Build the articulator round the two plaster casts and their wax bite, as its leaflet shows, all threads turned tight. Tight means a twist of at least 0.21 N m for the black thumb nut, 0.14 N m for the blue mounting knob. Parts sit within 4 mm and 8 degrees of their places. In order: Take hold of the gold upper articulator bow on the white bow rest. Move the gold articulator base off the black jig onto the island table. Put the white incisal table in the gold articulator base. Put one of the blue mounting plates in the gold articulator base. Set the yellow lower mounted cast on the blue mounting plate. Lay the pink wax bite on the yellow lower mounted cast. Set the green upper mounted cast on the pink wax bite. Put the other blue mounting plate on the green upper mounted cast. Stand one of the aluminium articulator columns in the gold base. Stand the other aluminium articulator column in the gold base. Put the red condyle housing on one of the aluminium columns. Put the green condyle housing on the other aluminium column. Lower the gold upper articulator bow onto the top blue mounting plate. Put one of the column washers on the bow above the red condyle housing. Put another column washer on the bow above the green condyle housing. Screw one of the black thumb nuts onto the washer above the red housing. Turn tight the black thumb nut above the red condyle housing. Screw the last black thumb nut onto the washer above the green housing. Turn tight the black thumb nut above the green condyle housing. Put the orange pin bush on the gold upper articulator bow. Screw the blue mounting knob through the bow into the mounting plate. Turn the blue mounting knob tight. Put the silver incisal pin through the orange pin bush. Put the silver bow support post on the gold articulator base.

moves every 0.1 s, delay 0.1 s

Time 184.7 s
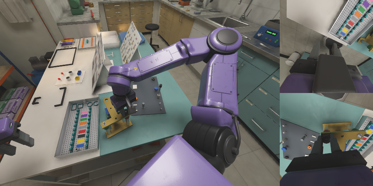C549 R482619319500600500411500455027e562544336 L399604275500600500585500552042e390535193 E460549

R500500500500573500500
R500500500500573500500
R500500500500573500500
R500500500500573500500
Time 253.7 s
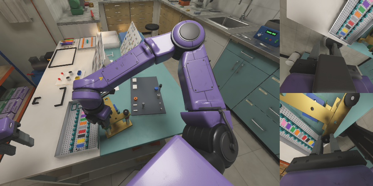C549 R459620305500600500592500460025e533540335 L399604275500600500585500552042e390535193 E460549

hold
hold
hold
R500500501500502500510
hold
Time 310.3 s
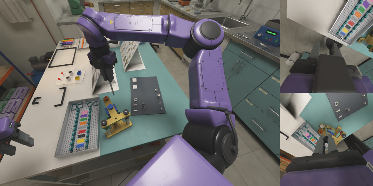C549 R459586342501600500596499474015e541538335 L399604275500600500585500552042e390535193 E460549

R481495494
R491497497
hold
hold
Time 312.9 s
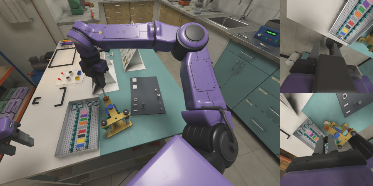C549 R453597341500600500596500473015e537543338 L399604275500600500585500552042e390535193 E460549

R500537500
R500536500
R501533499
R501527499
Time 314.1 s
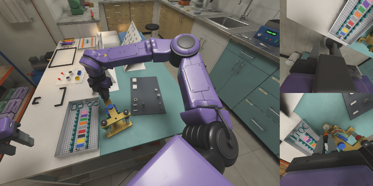C549 R453617341500600500596500473025e537551341 L399604275500600500585500552042e390535193 E460549

hold
R501493500
R501481500
R512477501
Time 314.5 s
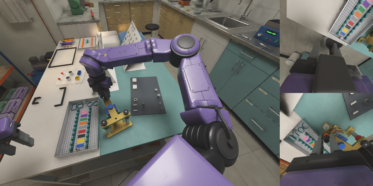C549 R453616341500600499596500474024e537550340 L399604275500600500585500552042e390535193 E460549

R532486503
R553503505
R564517508
R569526508500500499504
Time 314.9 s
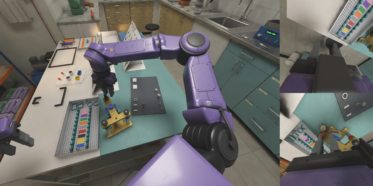C549 R464612342499600499596501474024e552550341 L399604275500600500585500552042e390535193 E460549

R569530508
R568531507
R567531506501500499500
R559527505
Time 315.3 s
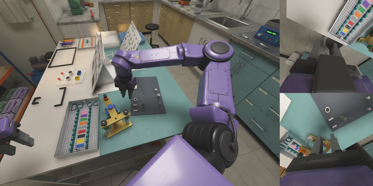C549 R487622345499600500596500474028e574559337 L399604275500600500585500552042e390535193 E460549

R548522504
R531515502
R516508501
hold
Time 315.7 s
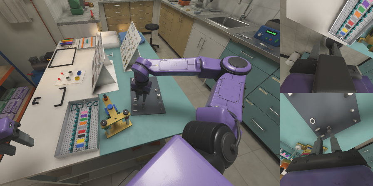C549 R502629347499600500596501474028e585568332 L399604275500600500585500552042e389535193 E460549

hold
hold
hold
hold
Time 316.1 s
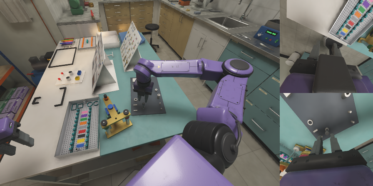C549 R503629347500600500596500474028e586568332 L399604275500600500585500552042e390535193 E460549

hold
R501510500
R502520500
R503528500
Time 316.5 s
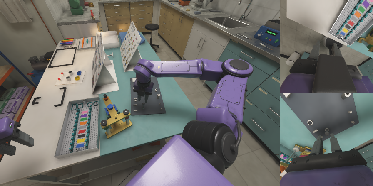C549 R504632347500600500596500473028e586568332 L399604275500600500585500552042e390535193 E460549

R503528500
R501522500
R500516500
R500509499
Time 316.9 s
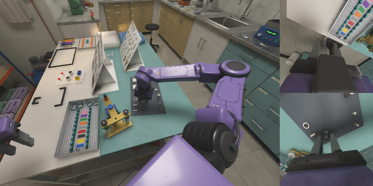C549 R504640347500600500596500474028e585570332 L399604275500600500585500552042e390535193 E460549

hold
hold
hold
R500499500500500500483
hold
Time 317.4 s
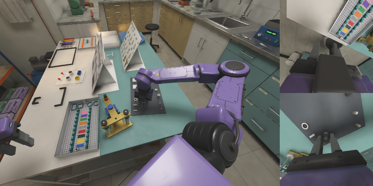C549 R504641347500600500596500474028e585570332 L399604275500600500585500552042e390535193 E460549

hold
hold
R500500500
R500500500500500500495
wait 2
R500490500
R497479499
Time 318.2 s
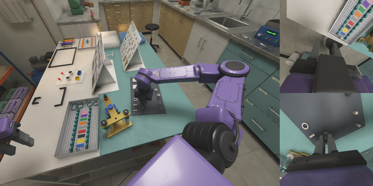C549 R504641347500600500596500474015e585570332 L399604275500600500585500552042e390535193 E460549

R483467496
R467461492
R450460486
R441462479
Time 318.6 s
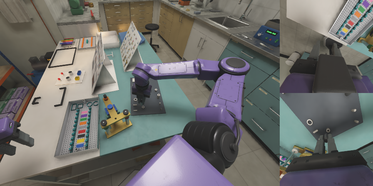C549 R497630345500600501596500474015e577562336 L399604275500600500585500552042e389535193 E460549

R442464467
R449463457
R459463446
R468464441e464479501
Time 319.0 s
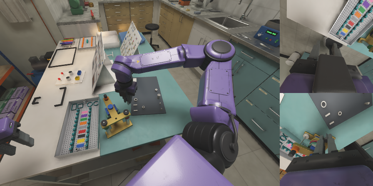C549 R479617334501600501596499473015e560551339 L399604275500600500585500552042e390535193 E460549

R477470444
R484476454
R491484467
R495490480
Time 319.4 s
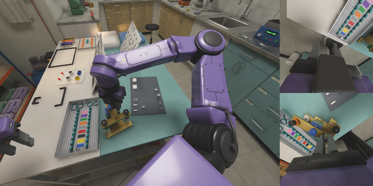C549 R471607316500600501596500474015e551545339 L399604275500600500585500552042e390535193 E460549

R498495490
hold
hold
hold
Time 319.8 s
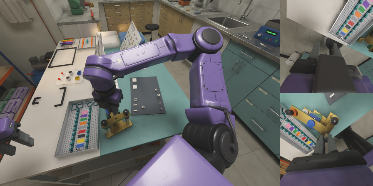C549 R470606312500600500596500474015e550545338 L399604275500600500585500552042e390535193 E460549

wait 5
R501508500
R501516500500500499500
R501520500
R500518500
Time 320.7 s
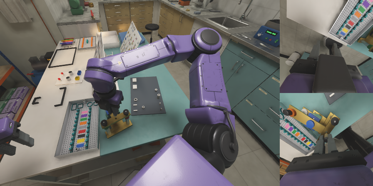C549 R471610312501600500596499473015e549546339 L399604275500600500585500552042e390535193 E460549

R500515500
R500512499
R500508499
R500504500
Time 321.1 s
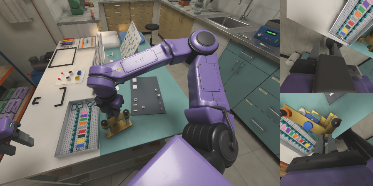C549 R471614312501600500596499474015e548548340 L399604275500600500585500552042e390535193 E460549

hold
hold
R500500500500500500510
hold
hold
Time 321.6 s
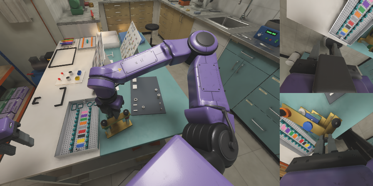C549 R471614312501600500596499474025e548548340 L399604275500600500585500552042e390535193 E460549

hold
R500498500
R500487500
R500474500
R500457500
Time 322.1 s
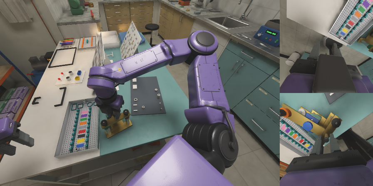C549 R471612312501600500596499474025e549546339 L399604275500600500585500552042e390535193 E460549

R500447499
R500448499500500501500
R500458499500500501540
R500476500
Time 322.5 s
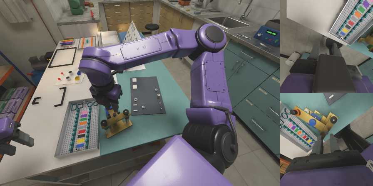C549 R471596312500600500596500474025e551540336 L399604275500600500585500552042e390535193 E460549

R500489500
hold
R500500500
hold
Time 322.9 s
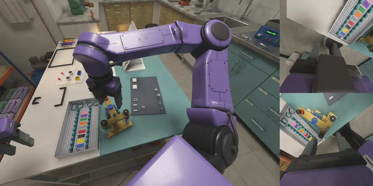C549 R471591312500600500596500473065e551539335 L399604275500600500585500552042e390535193 E460549

hold
hold
hold
hold
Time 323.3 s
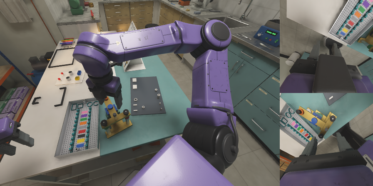C549 R471592312500600500596500474065e551539335 L399604275500600500585500552042e390535193 E460549

hold
hold
hold
hold
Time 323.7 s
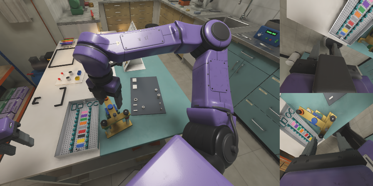C549 R471592312500600500596500474065e551539335 L399604275500600500585500552042e390535193 E460549

done
